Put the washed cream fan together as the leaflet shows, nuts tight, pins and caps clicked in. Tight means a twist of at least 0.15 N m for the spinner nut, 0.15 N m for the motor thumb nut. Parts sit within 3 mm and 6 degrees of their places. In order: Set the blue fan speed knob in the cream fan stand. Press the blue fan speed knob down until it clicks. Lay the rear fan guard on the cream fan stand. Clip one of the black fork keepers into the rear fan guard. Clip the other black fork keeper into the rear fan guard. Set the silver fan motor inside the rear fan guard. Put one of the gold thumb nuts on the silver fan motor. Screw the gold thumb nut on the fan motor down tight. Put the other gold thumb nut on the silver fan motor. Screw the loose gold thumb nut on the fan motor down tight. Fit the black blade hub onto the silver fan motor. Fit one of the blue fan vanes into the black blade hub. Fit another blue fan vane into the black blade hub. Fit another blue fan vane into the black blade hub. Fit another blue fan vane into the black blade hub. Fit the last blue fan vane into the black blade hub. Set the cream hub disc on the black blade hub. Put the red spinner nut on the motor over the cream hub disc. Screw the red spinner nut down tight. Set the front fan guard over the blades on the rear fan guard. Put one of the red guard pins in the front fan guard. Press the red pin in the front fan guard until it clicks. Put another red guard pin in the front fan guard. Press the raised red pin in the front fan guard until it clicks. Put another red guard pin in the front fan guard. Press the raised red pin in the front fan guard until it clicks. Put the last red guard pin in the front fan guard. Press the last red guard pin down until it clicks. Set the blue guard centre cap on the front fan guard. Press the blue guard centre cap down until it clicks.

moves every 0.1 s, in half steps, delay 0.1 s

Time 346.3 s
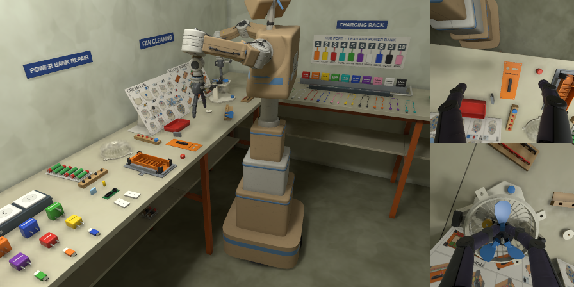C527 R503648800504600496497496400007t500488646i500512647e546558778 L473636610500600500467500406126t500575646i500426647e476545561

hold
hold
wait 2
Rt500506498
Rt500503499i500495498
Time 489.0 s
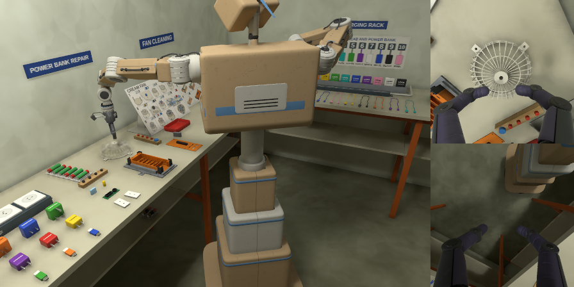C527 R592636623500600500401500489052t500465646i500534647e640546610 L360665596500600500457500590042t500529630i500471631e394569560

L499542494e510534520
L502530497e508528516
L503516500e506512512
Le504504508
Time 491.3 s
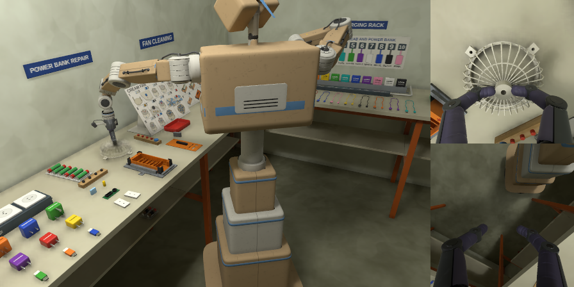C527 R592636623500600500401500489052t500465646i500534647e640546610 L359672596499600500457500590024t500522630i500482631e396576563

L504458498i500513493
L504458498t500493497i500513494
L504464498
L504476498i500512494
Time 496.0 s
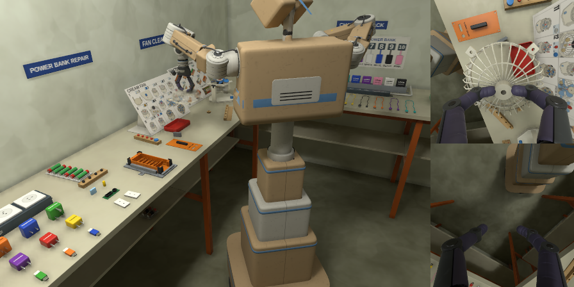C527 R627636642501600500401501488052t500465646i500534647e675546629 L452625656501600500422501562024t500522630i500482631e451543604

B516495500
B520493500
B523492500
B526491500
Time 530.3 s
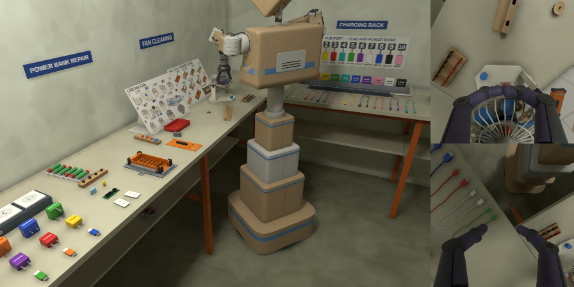C527 R613636783500600500409500458052t500465646i500534647e662546786 L508652779499600499404499473000t500507629i500495630e499563728

Lt500483488i500526478
Li500526479
L501510494
hold
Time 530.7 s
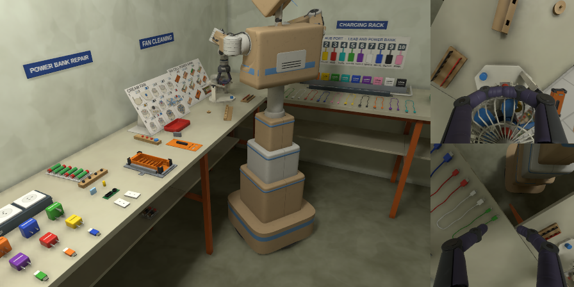C527 R613636783500600500409500458052t500465646i500534647e662546786 L508652779499600499404499473000t500506627i500495629e500564729

hold
L501512494
hold
hold
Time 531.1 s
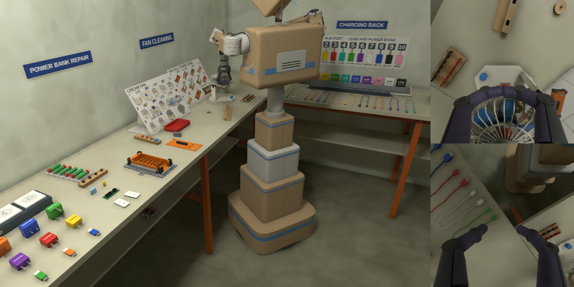C527 R613636783500600500409500458052t500465646i500534647e662546786 L508653778499600499404499473000t500506627i500496629e500564729

hold
L499496496
L499494496
L499492496
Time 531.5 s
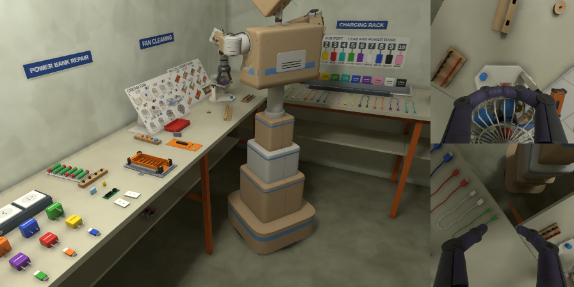C527 R613636783500600500409500458052t500465646i500534647e662546786 L508652778499600499404499473000t500506628i500496629e500564729

L501482494
L501456494
L495432496500504500500
L477428494499528498500e497444492
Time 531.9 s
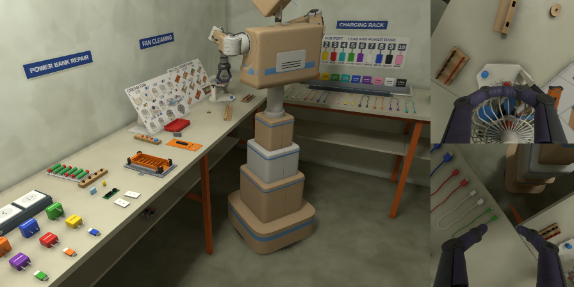C527 R613636783500600500409500458052t500465646i500534647e662546786 L508647779499600499404499474000t500506628i500496629e499561728

L456436496499552498500
L439460495499568498500
L434484498501574497500
L433510497502576499500t500487491i500522483
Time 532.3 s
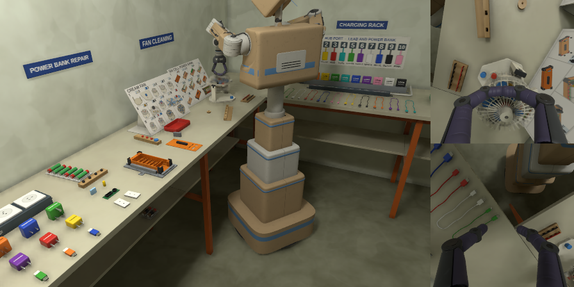C527 R613636783500600500409500458052t500465646i500534647e662546786 L499636779500600499401500511000t500506628i500496629e496551726

L440530497502570499500t500491493i500517488e492532503
L463550496500546500500t500495496i500511492e499552510
L485556496t500499499i500505497e505552511
L498538494501504502500t500502500i500499499e506536506
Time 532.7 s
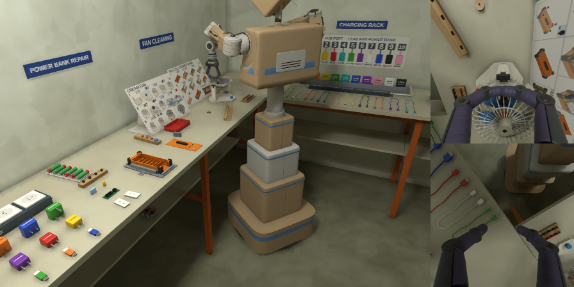C527 R613636783500600500409500458052t500465646i500534647e662546786 L489644779501600499413502550000t500506628i500496630e493555726

Lt500502500e505518504
hold
hold
Lt500494496i500510493 B500501501
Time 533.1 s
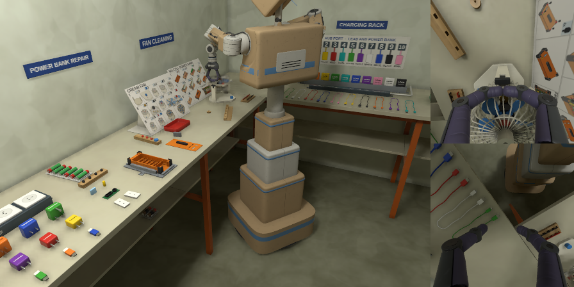C527 R613636783500600500409500458052t500465646i500534647e662545786 L489647779500600499414501550000t500509629i500494629e493559726

Lt500487491i500520485 B496507505
Lt500484488i500523480 B489518513
Lt500489492i500518486 B481529522
Lt500493495i500513491 B475538528
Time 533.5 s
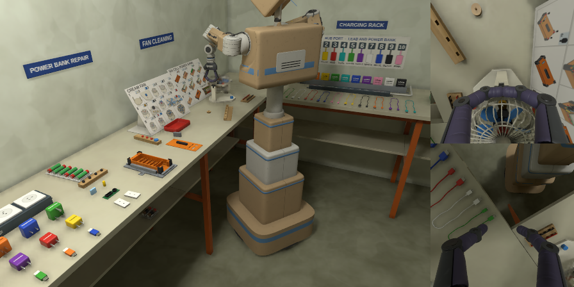C527 R608637780500600500410500456052t500465646i500534647e658545784 L484647774500600499412501548000t500507627i500496628e490559721

L497498488t500497497i500507495 B471544532
Lt500501500i500501499 B471544533
Lt500504502i500496502 B475539530
B480531523
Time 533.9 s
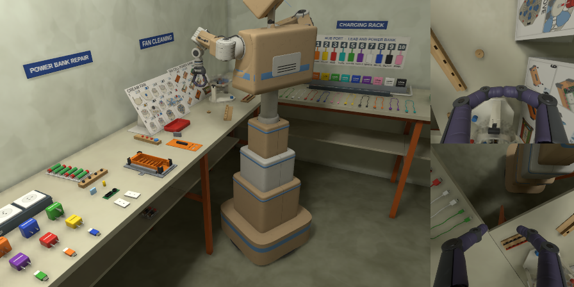C527 R588636762500600501415501448052t500465646i500534647e638545773 L464647745501600500408501540000t500508627i500496628e477559696

Lt500503501 B487520515
Lt500504501i500495502
Lt500500501i500499502
Lt500498501i500500501
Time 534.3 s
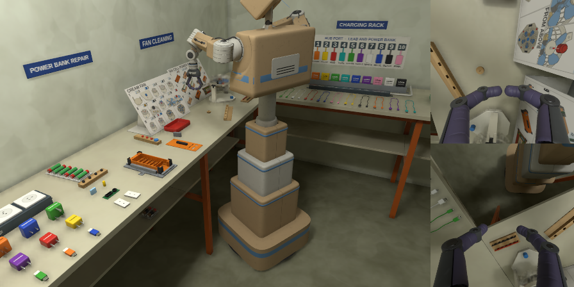C527 R581636756500600500417500445052t500465646i500534647e629546766 L459647734501600500407501537005t500513629i500491630e472559683

Li500502500
Lt500497500i500503500
Lt500497500
Lt500499498i500503497
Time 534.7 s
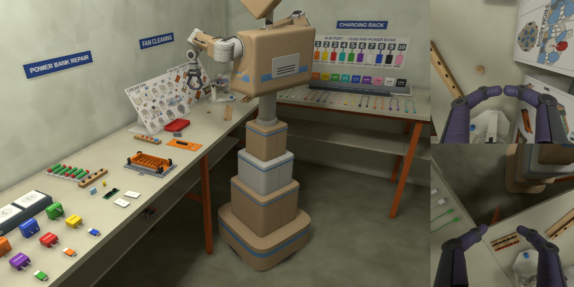C527 R581636756500600500417500445052t500465646i500534647e629545766 L459647734500600500407501537000t500509630i500493631e471559682

Lt500492494i500514490
Lt500485489i500523481
Lt500484489i500523481
Lt500488492i500518486
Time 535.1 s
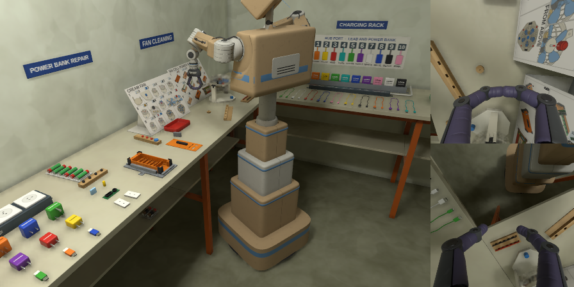C527 R581636757500600500417500445052t500465646i500534647e629546766 L459647735500600499407501537000t500507628i500496628e471559682

L491498471500496500500t500494494i500513490
L481498445500490500500t500506500i500497498
L468496413500484500500t500516503i500484502
L461496392500480500500t500516503i500480503
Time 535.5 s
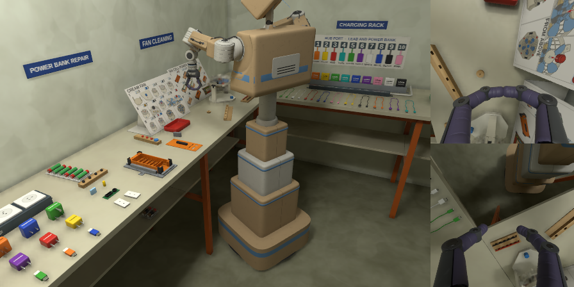C527 R582636757500600500417500445052t500465646i500534647e629545767 L456647728500600500405500532000t500509627i500495627e465557678

L456496382502478499500i500484504
L455498375499478498500t500504500
L454498374499478498500i500498501e435492394
L455498375499478498500t500499500
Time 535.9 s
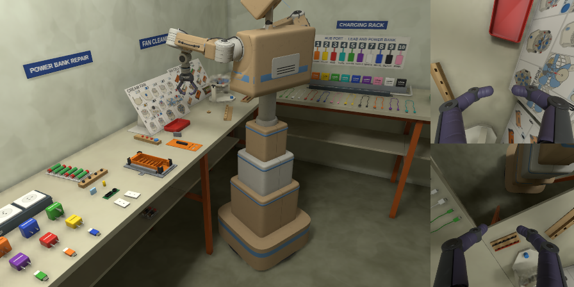C527 R581636756500600500417500445052t500465646i500534647e629546766 L447647704500600500402500518029t500523630i500478631e445554658

L456498377499478498500i500501500
L454500378497478499500t500499500
L449504382497476499500t500499500
L442510386497476499500t500499500i500501500
